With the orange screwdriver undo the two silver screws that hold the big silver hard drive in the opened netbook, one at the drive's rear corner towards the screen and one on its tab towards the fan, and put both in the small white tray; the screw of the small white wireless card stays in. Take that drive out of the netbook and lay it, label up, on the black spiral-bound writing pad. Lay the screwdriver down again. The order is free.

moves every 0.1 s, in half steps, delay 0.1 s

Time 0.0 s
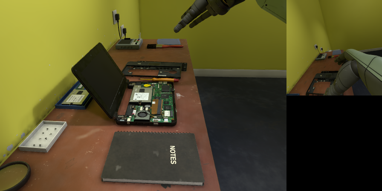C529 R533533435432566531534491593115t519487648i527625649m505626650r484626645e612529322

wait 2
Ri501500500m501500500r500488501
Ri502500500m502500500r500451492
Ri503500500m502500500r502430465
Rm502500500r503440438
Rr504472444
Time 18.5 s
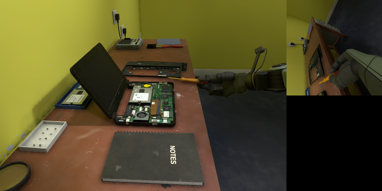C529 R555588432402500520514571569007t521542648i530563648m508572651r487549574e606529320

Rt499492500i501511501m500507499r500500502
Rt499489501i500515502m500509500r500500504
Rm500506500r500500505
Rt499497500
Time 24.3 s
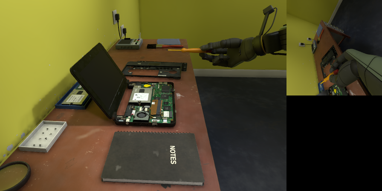C529 R553557430401501517512571570006t520544648i531567650m508570650r486552567e607498320

R440484474495470487500m500495498
R439482471492468486500t500508498
R441480470492468484500t500509498
R443480471494468483500t500510497i499495498
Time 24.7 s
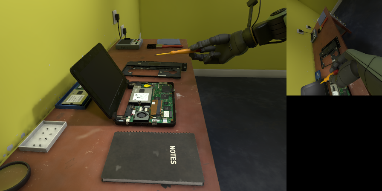C529 R541554424401510497505573568006t520543648i531567650m508569650r486552567e607498323

R448478476493468481500t500509497
R453478487493470479500t500507498i499496499m500496498
R460478496493472479500t500506498i499497499
R465476507494472477500
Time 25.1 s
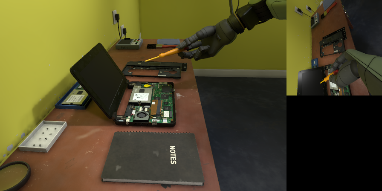C529 R530551418406523474501577564006t520543648i531567650m508570650r486552567e606498329

R469476514495472474500
R472474520495474474500
R476474519497476472500t500508498
R479476516498478469500m500495498
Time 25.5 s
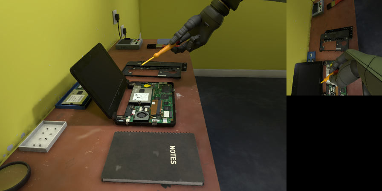C529 R523546420419538455503579561006t520543648i531567650m508570650r486552567e601497343

R480476509500480469500i499496499
R481476505502480468500
R482476501504482468500t500507498m499496499
R481478497506486467500t500506498i500497498
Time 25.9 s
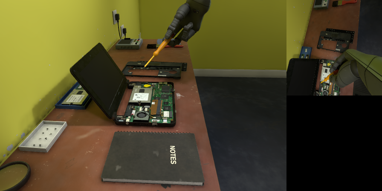C529 R519542421438555444512577563006t520543648i531567650m508570650r486552567e593494355

R481478490510488466500t500505499i500498499m500497499
R479480485512488466500t500504499r500500501
R477482477514492467500t500505498
R475484474517494469500
